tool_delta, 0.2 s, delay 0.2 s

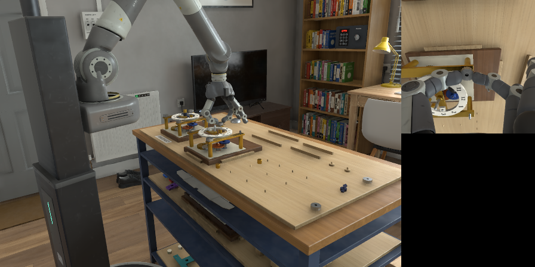R 65 351 1270, 0 100 0, 90 0 43, 16, tips 0 -22 158, 30 112 167, 0 17 160, -30 104 172. Base. Camera 461, -1 30 95, 100 5 0

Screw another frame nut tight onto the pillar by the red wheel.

R499500501500500606485t500515491i500495503m500478487r500497501 B500500500
